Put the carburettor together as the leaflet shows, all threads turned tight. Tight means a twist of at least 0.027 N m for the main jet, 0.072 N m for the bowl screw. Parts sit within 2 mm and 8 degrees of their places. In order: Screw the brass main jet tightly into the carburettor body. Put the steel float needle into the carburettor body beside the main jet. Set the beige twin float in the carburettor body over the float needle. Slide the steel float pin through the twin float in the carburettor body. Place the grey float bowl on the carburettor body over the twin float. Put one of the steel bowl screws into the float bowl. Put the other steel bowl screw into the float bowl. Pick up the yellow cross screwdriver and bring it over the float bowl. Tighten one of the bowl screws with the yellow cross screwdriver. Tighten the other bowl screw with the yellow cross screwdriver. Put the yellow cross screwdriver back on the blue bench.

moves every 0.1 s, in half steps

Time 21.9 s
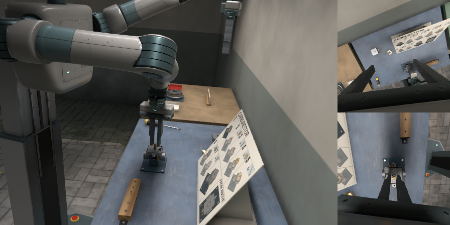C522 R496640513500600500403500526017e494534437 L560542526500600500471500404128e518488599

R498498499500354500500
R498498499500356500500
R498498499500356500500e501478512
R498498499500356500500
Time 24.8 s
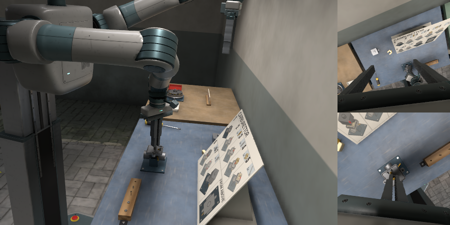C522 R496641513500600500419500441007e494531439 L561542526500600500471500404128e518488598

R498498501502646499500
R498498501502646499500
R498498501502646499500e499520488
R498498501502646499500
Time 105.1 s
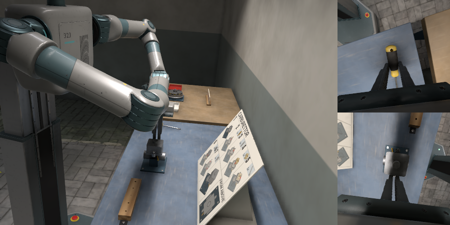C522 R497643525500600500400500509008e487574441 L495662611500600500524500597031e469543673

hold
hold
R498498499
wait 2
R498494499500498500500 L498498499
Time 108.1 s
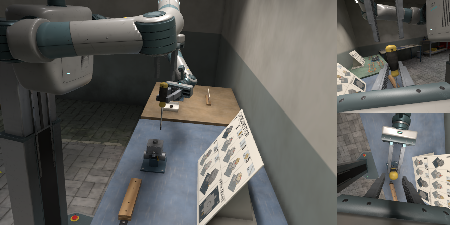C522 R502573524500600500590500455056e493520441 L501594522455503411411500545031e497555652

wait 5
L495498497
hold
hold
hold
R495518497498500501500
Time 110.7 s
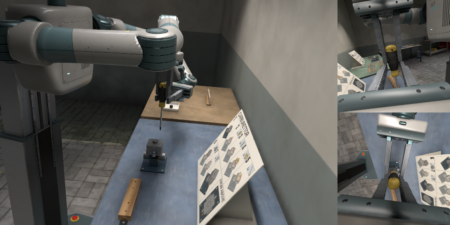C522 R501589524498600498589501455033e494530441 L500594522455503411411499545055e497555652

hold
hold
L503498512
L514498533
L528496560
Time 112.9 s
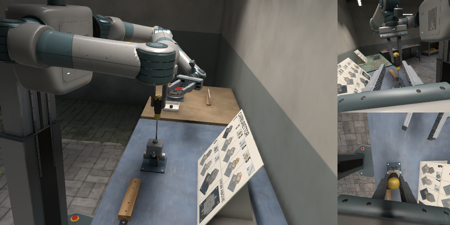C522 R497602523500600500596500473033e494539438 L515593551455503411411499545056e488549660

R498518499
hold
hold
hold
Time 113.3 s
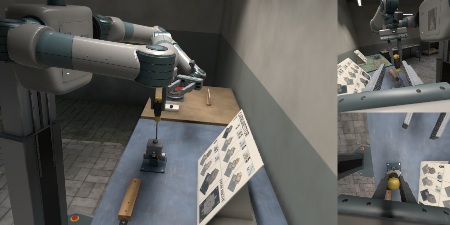C522 R497604523500600500596500473033e494541438 L515593551455503411411499545056e488549660

R498502499500546500500
R499502498500592500500
R499502498500628500500
R499502496500644500500
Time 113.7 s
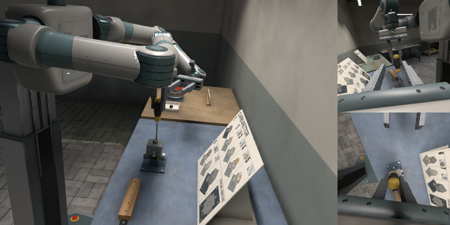C522 R497604523500600500579500439033e494541438 L515593551455503411411499545056e488549660

R499502496500650500500
R497502497500652500500
R497502497500652500500
R497502497500652500500
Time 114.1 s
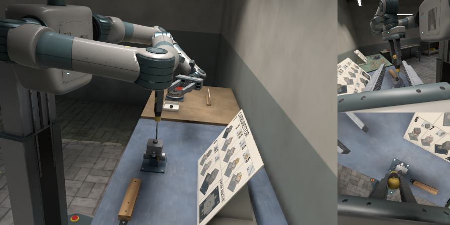C522 R497604523500600500509500400033e494543438 L515593551455503411411499545056e488549660

R497502497500652500500
R496502495500652500500
R496502495500652500500
R494502495500652500500
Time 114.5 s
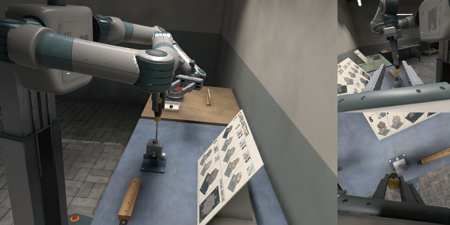C522 R497604522500600500433500426033e493544438 L515593551455503411411499545056e488549660

R495502497500652500500e499520502
R495502497500652500500
R495502497500652500500
R495502497500652500500
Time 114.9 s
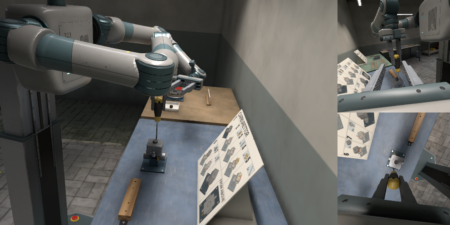C522 R497604522500600500400500500033e493546438 L515593551455503411411499545056e488549660

R495502497500652500500
R496502499500652500500
R496502499500652500500
R496502499500650500500
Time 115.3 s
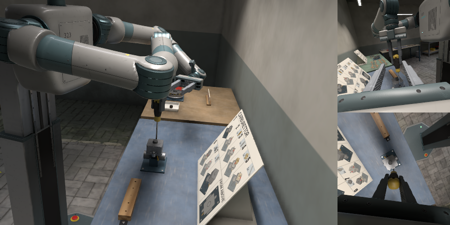C522 R497604522500600500433500574033e493549438 L515593551455503411411499545056e488549660

R496502499500638500500e501492498
R496502499500626500500
R496502499500618500500
R496500499500608500500
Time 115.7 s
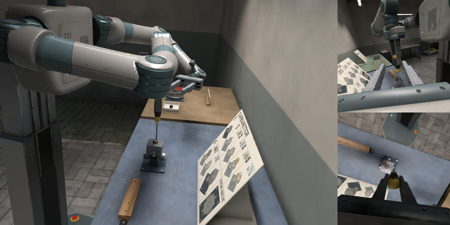C522 R497605522500600500492500600033e493548438 L515593551455503411411499545056e488550660

R496494499500578500500
R496488499500538500500
R496486499500476500500
R497488497500420500500
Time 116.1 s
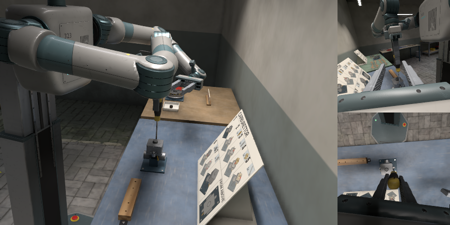C522 R497604523500600500527500596033e493548438 L515593551455503411411499545056e488550660

R497492497500382500500
R499496496500366500500
R499498496500360500500
R499498498500358500500
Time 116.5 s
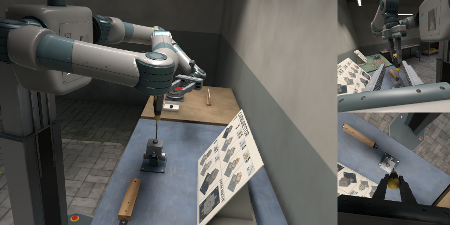C522 R497603522500600500460500592033e493546438 L515593551455503411411499545056e488550660

R498498499500356500500
R498498499500356500500
R498498499500356500500
R499498498500356500500
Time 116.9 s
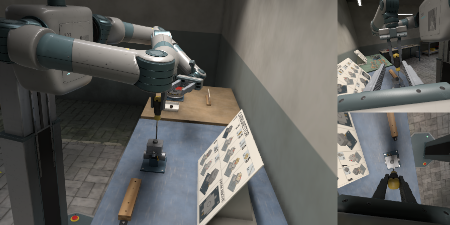C522 R497603522500600500410500544033e493544438 L515593551455503411411499545056e488550660

R499498498500358500500
R499498498500358500500
R498496499500356500500
R498496501500356500500
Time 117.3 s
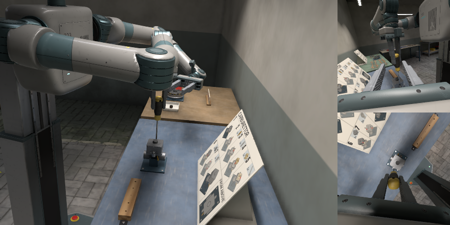C522 R497603522500600500405500467033e494542438 L515593551455503411411499545056e488550660

R498498501500356500500
R498498501500356500500
R498498501500356500500
R498498499500356500500
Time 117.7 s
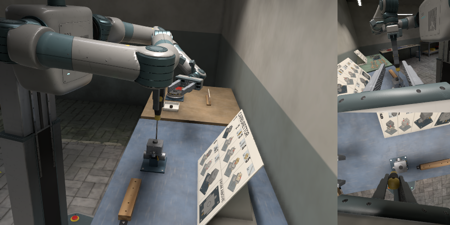C522 R497603522500600500467500406033e494541438 L515593551455503411411499545056e488550660

R496498499500356500500
R496498499500356500500
R496498501500356500500
R496498501499358498500
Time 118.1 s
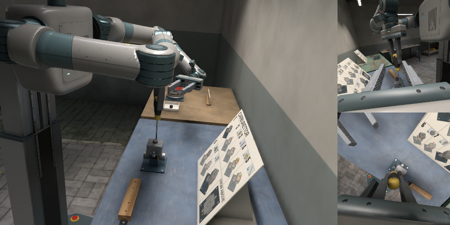C522 R497603523500600500535500406033e494540438 L515593551455503411411499545056e488550660

R496498499499358498500
R496500499499364498500
R498506499500400500500
R498510499500450500500
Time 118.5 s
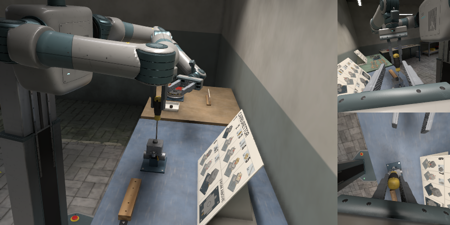C522 R497603523500600500590500457033e494539438 L515593551455503411411499545056e488550660

R498510499500522500500
R498506499500582500500
R498502499500624500500
R499502496500642500500
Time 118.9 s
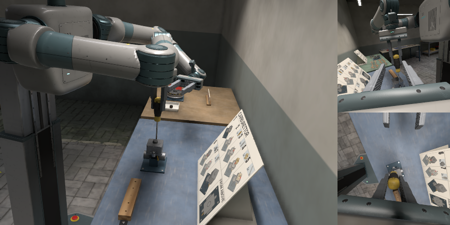C522 R497605523500600500579500439033e494540438 L515593551455503411411499545056e488550660

R499502496500648500500
R499502496500650500500
R497502497500652500500
R497502497500652500500
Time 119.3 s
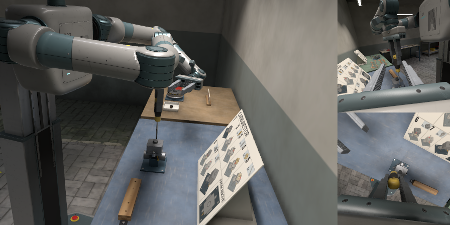C522 R497605523500600500510500400033e494542438 L515593551455503411411499545056e488550660

R497502497500652500500
R496502495500652500500
R496502495500652500500
R496502495500652500500
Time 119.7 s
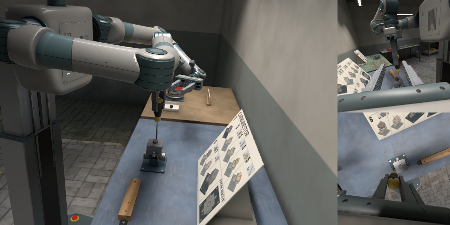C522 R497605522500600500433500426033e493543438 L515593551455503411411499545056e488550660

R495502497500652500500
R495502497500652500500
R495502497500652500500e498522501
R495502497500652500500
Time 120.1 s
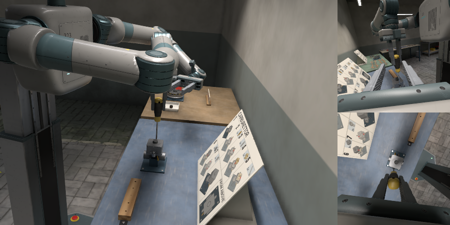C522 R497605522500600500401500490033e493545438 L515593551455503411411499545056e488550660

R495502497500652500500
R495502497500652500500
R496502499500652500500
R496502499500650500500
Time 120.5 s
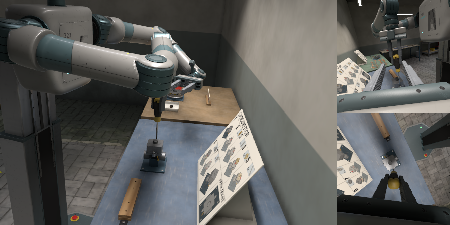C522 R497605522500600500433500574033e493548438 L515593551455503411411499545056e488549660

R496502499500640500500e502484499
R496502499500628500500
R496502499500618500500
R496502499500608500500
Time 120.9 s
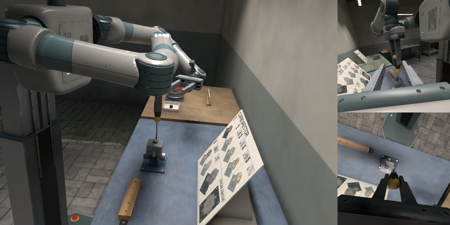C522 R497605522500600500500500600033e493546438 L515593551455503411411499545056e488549660

R496502499500578500500
R498502499500546500500
hold
hold
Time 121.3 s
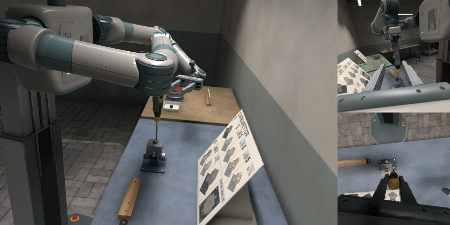C522 R497605523500600500532500595033e493546438 L515593551455503411411499545056e488549660

hold
hold
R496494499
R496488499500492500500
R498486499500456500500
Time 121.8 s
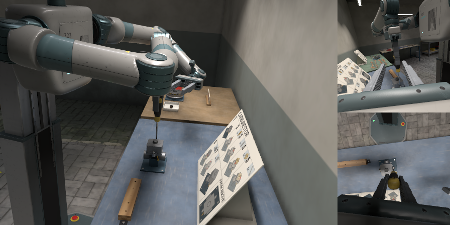C522 R497604523500600500533500594033e493546438 L515593551455503411411499545056e488550660

R497488497500412500500
R497492497500380500500
R497496497500364500500
R497498497500360500500
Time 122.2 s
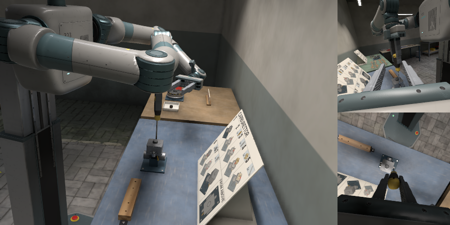C522 R497603522500600500478500598033e493544438 L515593551455503411411499545056e488549660

R497498497500358500500
R499498498500358500500
R499498498500356500500
R499498498500356500500
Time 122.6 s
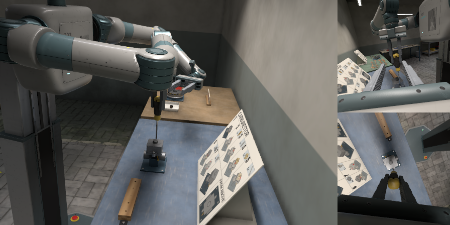C522 R497603522500600500416500553033e494542438 L515593551455503411411499545056e488549660

R499498498500356500500
R499496498500356500500
R499498498500356500500
R498498499500356500500
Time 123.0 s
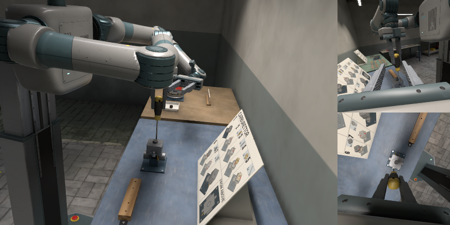C522 R497603522500600500403500477033e494541437 L515593551455503411411499545056e488549660

R498498501500356500500
R498498501500356500500
R498498501500358500500
R498498501500358500500
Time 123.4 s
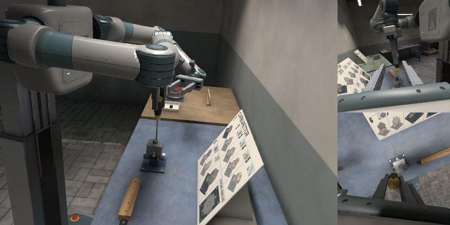C522 R497603522500600500441500420033e494540437 L515593551455503411411499545056e488549660

R496498501500356500500
R496496499500356500500
R496496499500356500500
R496498499500356500500
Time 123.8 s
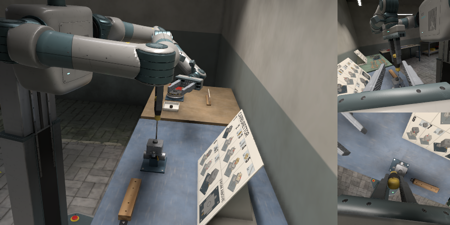C522 R497603523500600500525500403033e494539438 L515593551455503411411499545056e488549660

R496498499500356500500
R496500499499356498500
R496502499499364498500
R496506499499400498500
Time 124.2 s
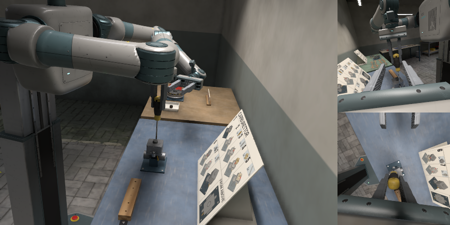C522 R497603523500600500587500450033e494539438 L515593551455503411411499545056e488549660

R498510499500450500500
R498510499500522500500
R499506498500584500500
R499502498500624500500
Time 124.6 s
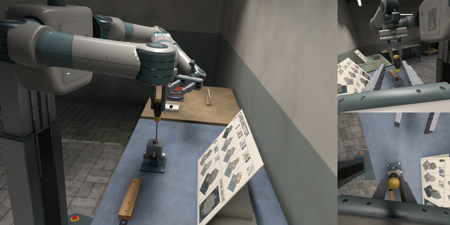C522 R497605523500600500589500454033e494539438 L515593551455503411411499545056e488549660

R499502498500642500500
R499502496500648500500
R499502496500652500500
R499502496500652500500
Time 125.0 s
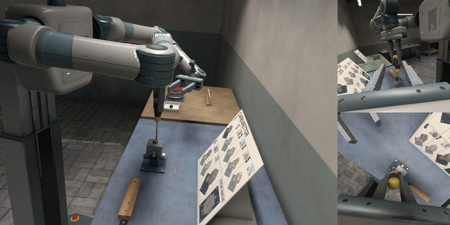C522 R497605523500600500540500408033e494540438 L515593551455503411411499545056e488549660

R497502497500652500500
R497502497500652500500
R496502495500652500500
R496502495500652500500
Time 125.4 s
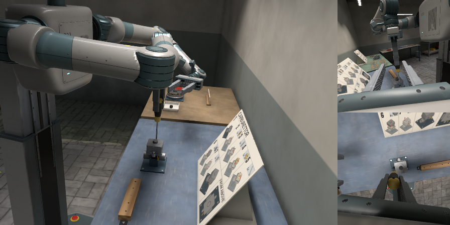C522 R497605523500600500450500413033e494542438 L515593551455503411411499545056e488549660

R496502495500654500500
R495502497500654500500
R495502497500654500500
R495502497500652500500
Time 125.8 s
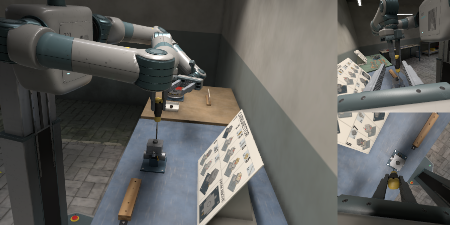C522 R497605522500600500402500480033e493543437 L515593551455503411411499545056e488549660

R495502497500652500500
R495502497500652500500
R495502497500652500500
R496502499500652500500
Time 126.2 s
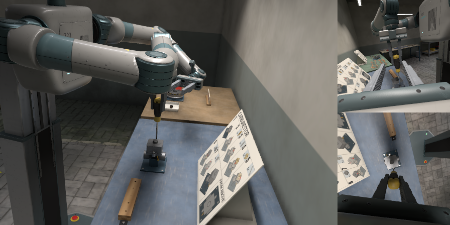C522 R497605522500600500419500559033e493545438 L515593551455503411411499545056e488549660

R496502499500650500500e498526507
R496502499500640500500
R496502499500628500500e499514504
R496502499500620500500e502482501
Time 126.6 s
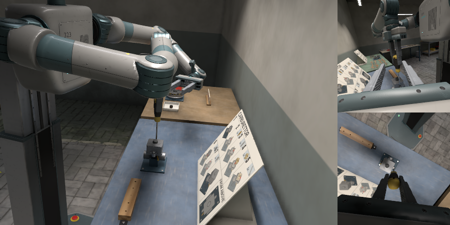C522 R497605522500600500484500599033e493548438 L515593551455503411411499545056e488549660

R496500499500608500500
R496494499500578500500
R498488499500538500500
R498486499500476500500
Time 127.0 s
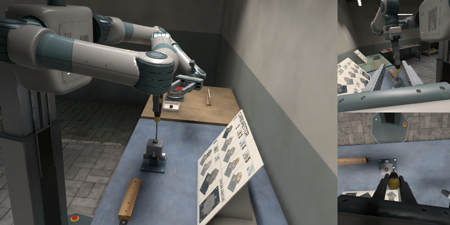C522 R497605523500600500530500595033e493545438 L515593551455503411411499545056e488549660

R497488497500420500500
R497492497500382500500
R497496497500366500500
R498498499500360500500
